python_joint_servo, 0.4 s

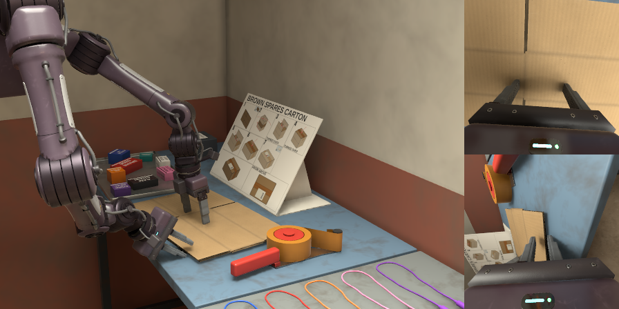R joints 1 25 -69 80 45 -26 -52, 417 -101 845, 80 3 -60, -60 -2 -80, 24. L joints 59 6 -103 43 -50 -15 128, 541 69 847, 15 0 -99, 3 -100 1, 90. Torso joints 941. Base. Camera -203 -1347 1511, 50 82 -30, 85 -52 -1
right.servo_j([0.009, 0.436, -1.202, 1.400, 0.788, -0.452, -0.903])
right.gripper.move(0.024)
left.servo_j([1.036, 0.105, -1.803, 0.757, -0.871, -0.256, 2.242])
left.gripper.move(0.090)
torso.move(0.941)
base.move(0.000, 0.000, 0.000)

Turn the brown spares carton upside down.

right.servo_j([0.024, 0.427, -1.193, 1.384, 0.772, -0.450, -0.898])
left.servo_j([1.029, 0.100, -1.805, 0.741, -0.870, -0.247, 2.237])
